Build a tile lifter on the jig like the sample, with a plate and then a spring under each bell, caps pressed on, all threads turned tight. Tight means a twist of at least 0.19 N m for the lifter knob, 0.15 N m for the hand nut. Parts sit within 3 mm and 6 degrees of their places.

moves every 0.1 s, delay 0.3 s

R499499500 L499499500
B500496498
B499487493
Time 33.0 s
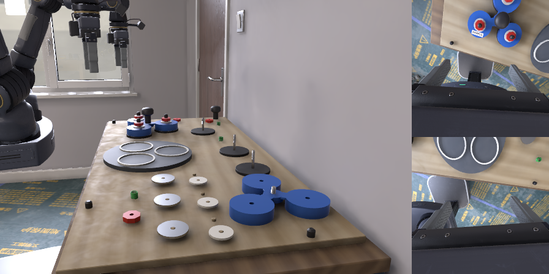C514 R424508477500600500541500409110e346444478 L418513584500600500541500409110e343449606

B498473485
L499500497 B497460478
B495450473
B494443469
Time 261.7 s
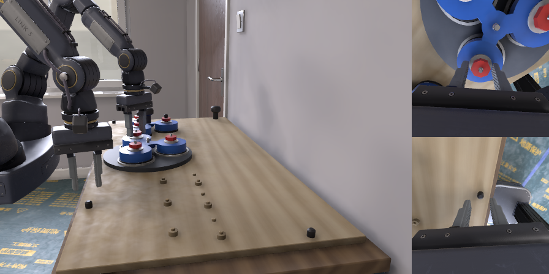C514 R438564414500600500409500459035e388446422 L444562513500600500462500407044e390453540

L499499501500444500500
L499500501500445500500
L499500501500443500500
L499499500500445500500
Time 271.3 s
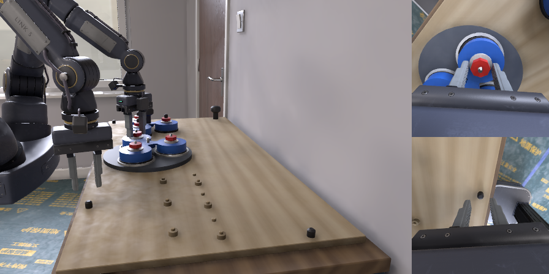C514 R438564414500600500409500459035e388446422 L444562513500600500539501592044e382458503

L499500501
L499500501500500499460
L498500501500500499460
L499499500500500500460
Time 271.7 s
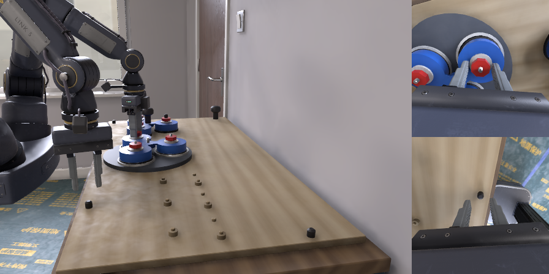C514 R438564414500600500409500459035e388446422 L444562513500600500510500600044e381459501

hold
L499499501500501500467
hold
L499500501500513500500
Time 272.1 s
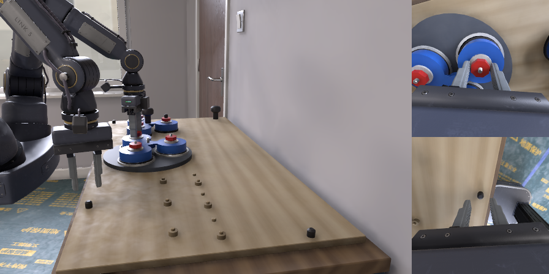C514 R438564414500600500409500459035e388446422 L444562513500600500510500600033e381459501

L499500501500534500500
L499500501500550500500
L499500501500556500500
L499500501500557500500
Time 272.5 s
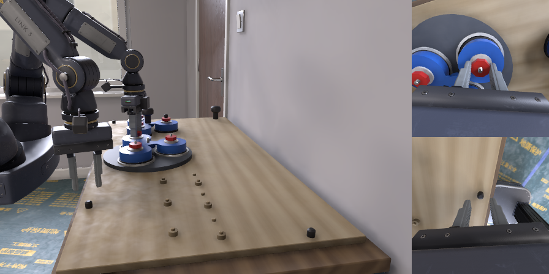C514 R438564414500600500409500459035e388446422 L444562513500600500533500594033e381457504

L499500501500555500500
L499500501500557500500
L499500501500557500500
L499500501500556500500
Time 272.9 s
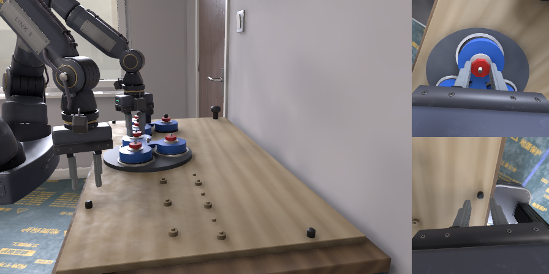C514 R438564414500600500409500459035e388446422 L444562513500600500587500549033e384454515

L499500501500555499500
L499500501500555499500
L499500501500556500500
L499500501500556500500e506500518
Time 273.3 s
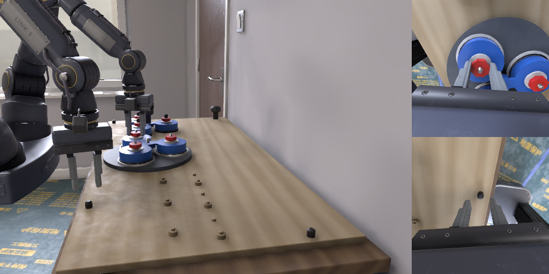C514 R438564414500600500409500459035e388446422 L444562513500600500595500467033e386452525

L499500501499556500500
L499500501499556500500
L499500501500556500500
L499500501500556500500
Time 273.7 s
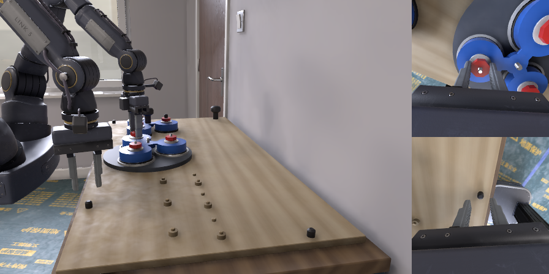C514 R438564414500600500409500459035e388445422 L444562513500600500530500404033e389452533

L499500501499557500500
L499500501499556500500
L499500501500556500500
L499500501500555500500
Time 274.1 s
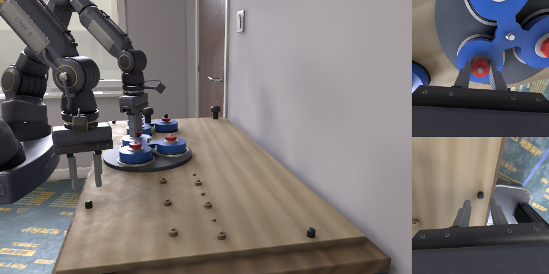C514 R438564414500600500409500459035e388446422 L444563513500600500458500409033e391454542

L499499501500555500500
L499500501500557500500
L499500501500555500500
L499500501500555500500
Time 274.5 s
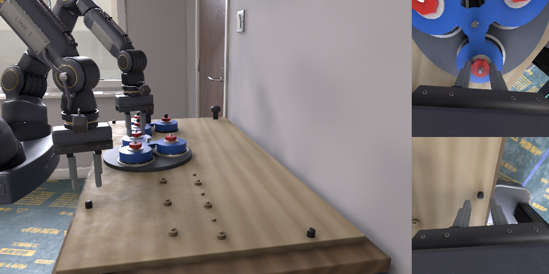C514 R438564414500600500409500459035e388446422 L444563513500600500404500471033e394456549

L499500501500556500500
L499500501500556500500
L499500501500556500500
L499500501500556500500
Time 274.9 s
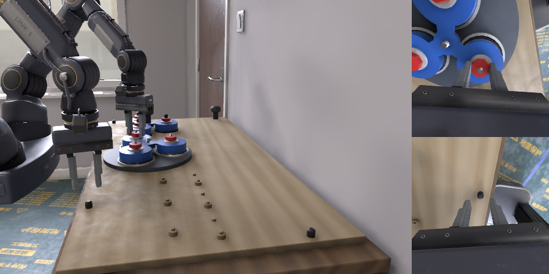C514 R438564414500600500409500459035e388445422 L444563513500600500420500560033e396459556

L499500501500555500500
L499500501500543500500
L499499501500522500500
L499499501500506500500
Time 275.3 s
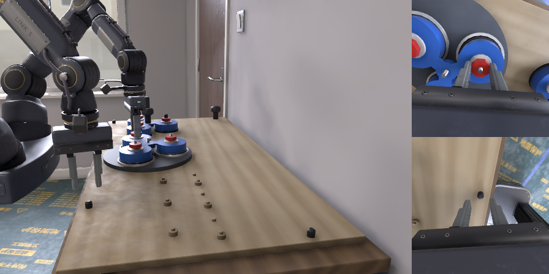C514 R438564414500600500409500459035e388446422 L444563513500600500490500600033e399464563

hold
hold
L499499501500499500511
hold
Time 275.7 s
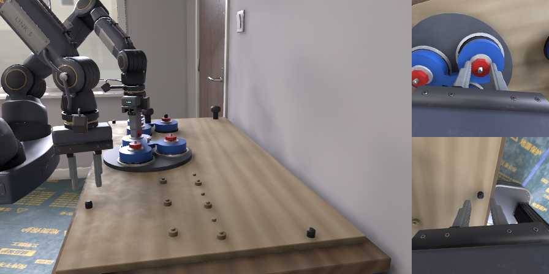C514 R438564414500600500409500459035e388446422 L444563513500600500510500599033e399465564

hold
hold
L499500500
hold
L499500500500489500500
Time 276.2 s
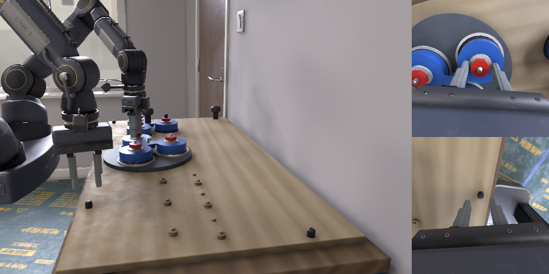C514 R438564414500600500409500459035e388445422 L444563513500600500510500600044e399465564

L499499500500468500500
L499499500500453500500e494490484
L499499500500448500500
L499499500500447500500
L499499500500447500500
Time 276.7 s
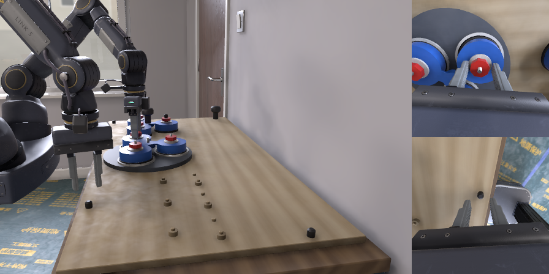C514 R438564414500600500409500459035e388446422 L444563513500600500479500598044e398462561

L499499500500447500500
L499499500500448500500
L499500501500459500500
L499500501500479500500
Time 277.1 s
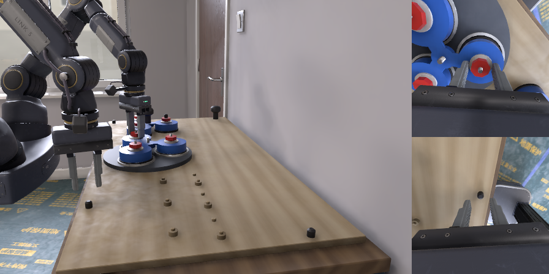C514 R438564414500600500409500459035e388446422 L444563513500600500416500554044e395459554

hold
hold
L499499500500501500460
L499499500500501500460
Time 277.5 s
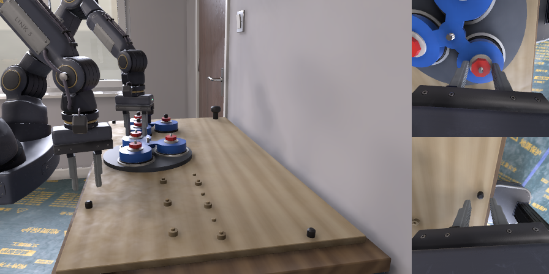C514 R438564414500600500409500459035e388446422 L444563513500600500400500509044e394457551

L499499501500500500460
L498500501500500500465
hold
hold
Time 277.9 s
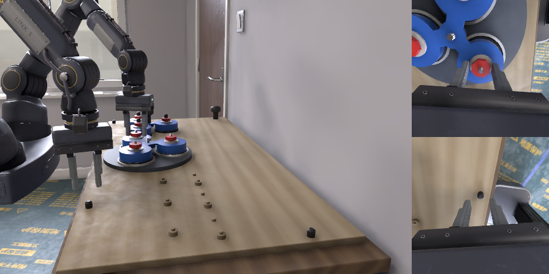C514 R438564414500600500409500459035e388446422 L444563513500600500401500510033e394457551

L499499501500507500500
L499499501500519500500
L499499501500527500500
L499499501500530500500
L499499501500524500500
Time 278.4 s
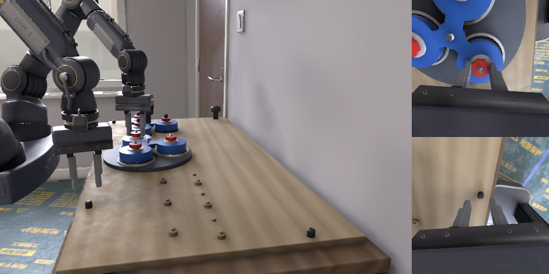C514 R438564414500600500409500459035e388446422 L444563513500600500402500517033e395458553

L499499501500512499500
hold
L499499500500502500500
hold
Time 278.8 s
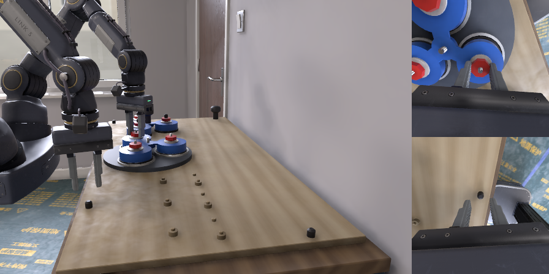C514 R438564414500600500409500459035e388446422 L444563513500600500414500551033e396459555

hold
R499506500500497500500
R498513500500493500500
R498517500500493500500
R499518501500494499500
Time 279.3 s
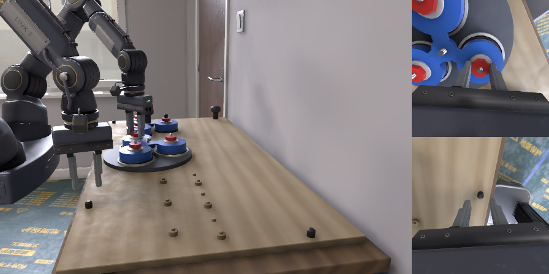C514 R438565414500600500409500458035e389446422 L444563513500600500414500551033e396459555

R499516501
R499511500500499500465
R499507500
R499504500
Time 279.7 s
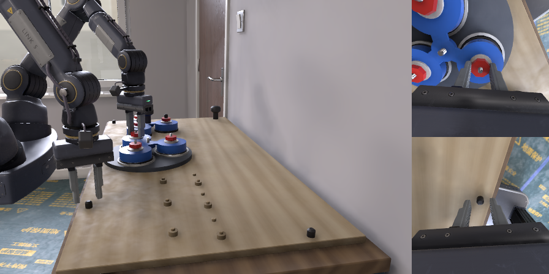C514 R438573414500600500413500450035e396448423 L444563513500600500414500551033e396459555

hold
hold
hold
hold
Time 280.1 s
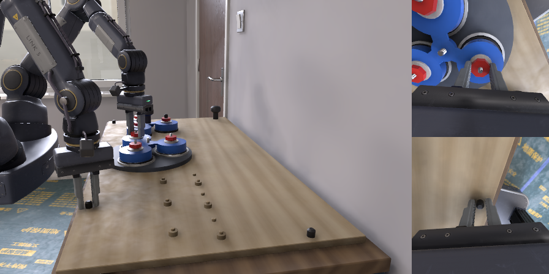C514 R438575414500600500413500450014e398449424 L444563513500600500414500552033e396459555

hold
L499499500500501500511
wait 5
R500494502500499500500 L499494502
R500486505500498500500 L498483502
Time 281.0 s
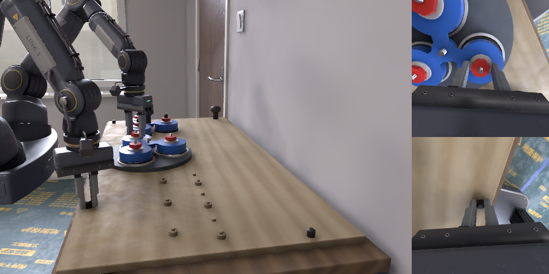C514 R438575414500600500413500450014e398449423 L444562513500600500415500552044e396459555

R501479513500495499500 L494475510500498500491
R503476525500491499500 L489473523500494499500
R505478536500487500500 L483480537500491500500
R507481542500484500500 L478492545500489500500
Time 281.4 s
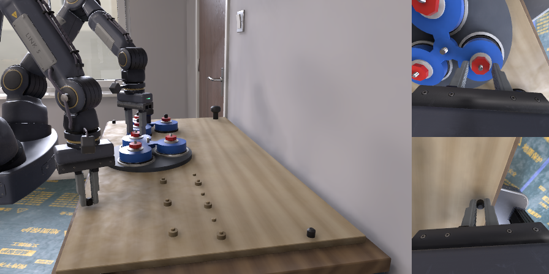C514 R438571415500600500414500448014e393447423 L444558513500600500415500552044e392457557

R508482545500483500500 L476501550500488500500
R508482545500483500500 L476503551500487500500
R507482545500483500500 L476503551500487500500
R507482545500483500500 L475503552500487500500
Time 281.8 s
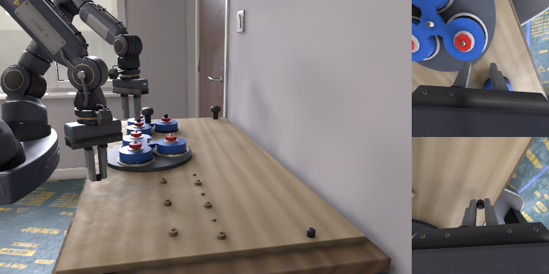C514 R441562431500600500427500432014e389445426 L436552530500600500408500539035e377451566

R508483546501483500500 L475504552500488501500
R508483546501483500500 L475504551500488501500
R508483545500483500500 L476503551501487500500
R507483543500483500500 L476503550501487500500
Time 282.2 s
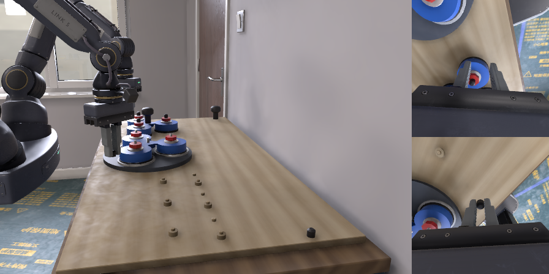C514 R445555451500600499446500416014e390445431 L426553552500600499402501521035e364449571

R507485542501484500500 L476503550500488500500
R507489541501485500500 L476503551500488500500
R506499532500488500500 L476503550501488500500
R503510520500492500500 L475503550501487500500
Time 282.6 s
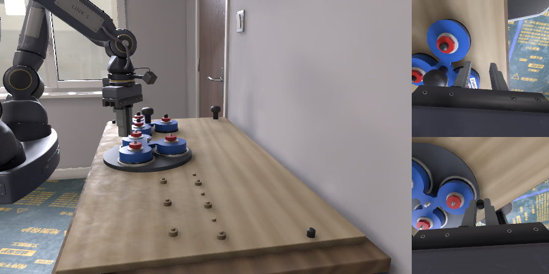C514 R448548470500600500470500405014e393445438 L416555574500600499400500502035e353447573

R501513508 L477504549501488500500
R500507501501499499500 L478506548500488500500
L482512537500491501500
R499500499500500500500 L488518522501494500500
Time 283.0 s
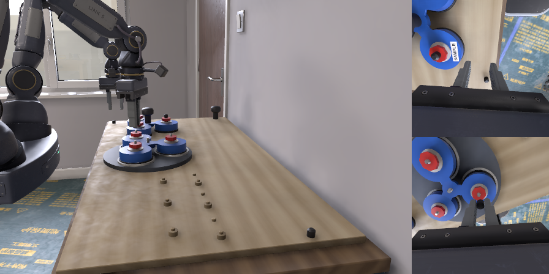C514 R450549482499600499485499401014e398447445 L406557596500600500401500484035e350448574

R499500499 L494516509501497500500
L497507502
hold
hold
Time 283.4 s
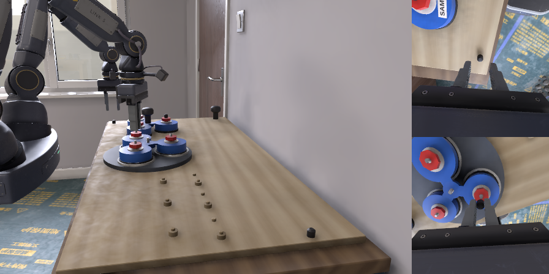C514 R451550483500600500485500401014e398447445 L399563610500600500404500472035e353450578

hold
L500499499
hold
R500500497 L501499498
hold
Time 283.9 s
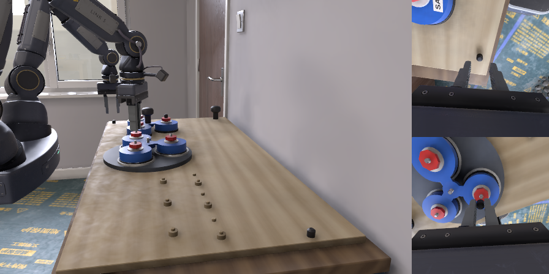C514 R450550483500600500485500401014e398447445 L399564610500600500404500472035e353450578

L500499498
R499499499
hold
R499500499
R498503499
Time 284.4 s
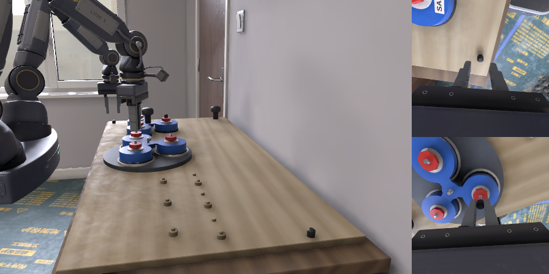C514 R451550482500600500485500401014e398447444 L399564610500600500404500472035e354450578

R498507499
R498509499
R498510500
R498510499
R498508499
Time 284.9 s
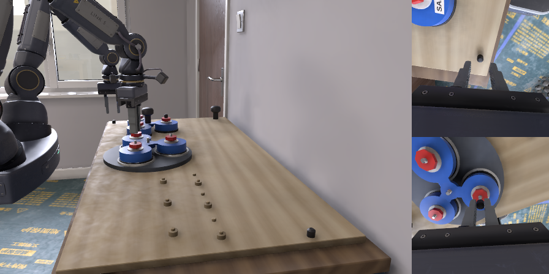C514 R450553482500600500485500401014e399448445 L399564610500600500404500472035e354450578

R499506499 L499499499
R499505499
R499505499
R499506499
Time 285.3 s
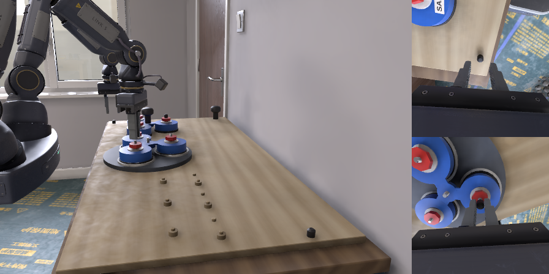C514 R450556482500600500485500401014e400448447 L399564610500600500404500472035e354450578

hold
hold
hold
R499499499500500500512
